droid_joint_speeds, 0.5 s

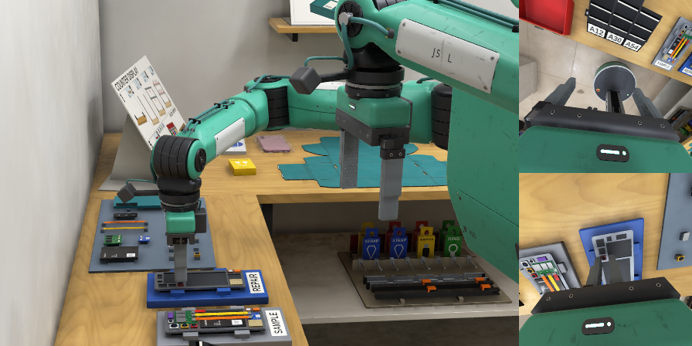R joints 85 50 -90 102 85 -87 61, 588 -264 49, 0 -1 -100, -16 -99 1, 14. L joints 126 48 -95 116 121 -100 69, 449 203 332, 0 0 -100, 0 -100 0, 110. Torso joints 548. Camera 845 1102 649, -27 -92 -29, -96 28 1

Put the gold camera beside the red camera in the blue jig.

[0.04, 0.46, -0.02, 0.16, 0.04, 0.01, -0.29, 0.73, 0.00, 0.00, 0.00, 0.00, 0.00, 0.00, 0.00, 0.00, -0.001]
